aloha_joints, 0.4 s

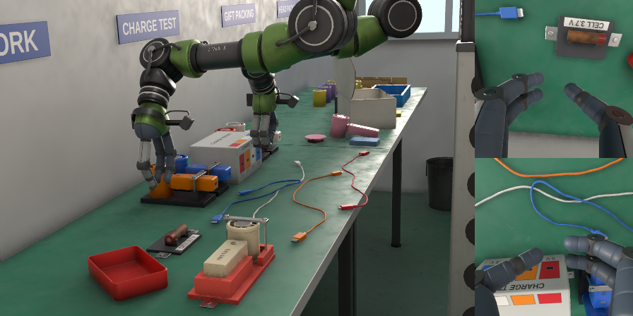R joints -29 -4 87 -35 -103 -63, 385 -118 898, -1 0 -100, 0 100 0, 23, tips 0 -20 129, 12 20 131, -12 20 131. L joints -5 6 79 -39 -90 -83, 495 254 915, -1 -1 -100, 0 100 -1, 24, tips 0 21 146, 12 -20 146, -12 -21 147. Torso joints 835. Base. Camera -106 1362 1263, 35 -90 -24, -94 -35 -5
[-0.095, 0.110, 1.374, -0.687, -1.572, -1.450, 0.19, 0.000, 0.021, 0.146, 0.012, -0.020, 0.146, -0.012, -0.021, 0.147, -0.512, -0.068, 1.518, -0.612, -1.793, -1.097, 0.18, 0.000, -0.020, 0.129, 0.012, 0.020, 0.131, -0.012, 0.020, 0.131, 0.835, 0.000, 0.000, 0.000]

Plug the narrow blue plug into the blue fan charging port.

[-0.105, 0.108, 1.379, -0.690, -1.580, -1.444, 0.19, 0.000, 0.021, 0.146, 0.012, -0.019, 0.147, -0.012, -0.020, 0.147, -0.504, -0.075, 1.525, -0.611, -1.786, -1.102, 0.18, 0.000, -0.020, 0.129, 0.012, 0.020, 0.130, -0.012, 0.020, 0.130, 0.835, 0.011, 0.037, 0.000]
